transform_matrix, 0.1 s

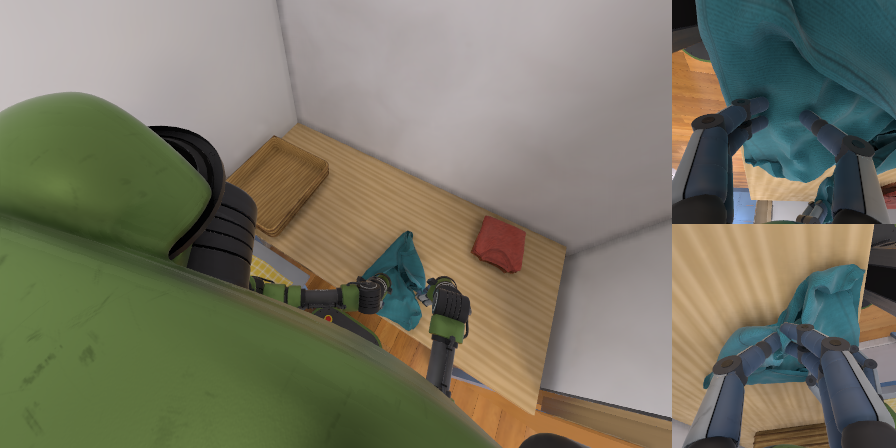R 378 -146 88, 0 15 -99, -99 16 2, 0, tips 0 -9 146, 12 4 147, -12 5 147. L 307 -31 21, 4 -24 -97, 100 8 2, 34, tips 0 26 146, 12 -25 146, -12 -25 147. Base. Camera 83 35 924, 38 25 -89, 55 -84 0
right matrix: -0.165 -0.986 0.001 0.378 -0.976 0.163 0.146 -0.146 -0.144 0.023 -0.989 0.088; gripper: 0.000; thumb: 0.000 -0.009 0.146; index: 0.012 0.004 0.147; middle: -0.012 0.005 0.147
left matrix: -0.068 0.997 0.040 0.307 0.967 0.076 -0.243 -0.031 -0.245 0.022 -0.969 0.021; gripper: 0.034; thumb: 0.000 0.026 0.146; index: 0.012 -0.025 0.146; middle: -0.012 -0.025 0.147
base: 0.000 0.000 0.000

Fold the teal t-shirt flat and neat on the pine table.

right matrix: -0.166 -0.986 0.002 0.381 -0.976 0.165 0.145 -0.152 -0.143 0.023 -0.989 0.093; thumb: 0.000 0.016 0.132; index: 0.012 -0.012 0.138; middle: -0.012 -0.016 0.136
left matrix: -0.067 0.997 0.046 0.307 0.967 0.076 -0.243 -0.030 -0.245 0.028 -0.969 0.017; gripper: 0.035; thumb: 0.000 0.027 0.145; index: 0.012 -0.027 0.148
